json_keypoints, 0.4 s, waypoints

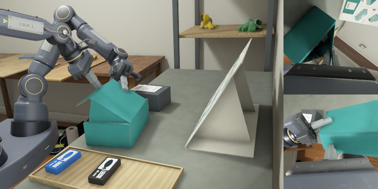R 401 105 949, 37 34 -87, 9 -94 -32, 0. L 494 121 926, 36 -87 -33, 57 -8 82, 7. Base. Camera 820 -833 1237, -25 92 -31, 97 24 -6
{"right": {"points": [356.7, 64.5, 1052.7, 399.7, 114.3, 951.8, 401.6, 95.4, 945.3]}, "left": {"points": [450.8, 225.8, 966.1, 501.7, 120.2, 937.1, 486.2, 122.3, 915.0]}, "base": [0.0, 0.0, 0.000]}

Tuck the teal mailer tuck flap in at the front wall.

{"right": {"points": [378.3, 61.5, 1026.2, 430.2, 110.5, 929.2, 432.9, 90.3, 922.7]}, "left": {"points": [452.0, 226.7, 967.0, 500.4, 120.8, 936.1, 488.8, 122.2, 919.8]}}
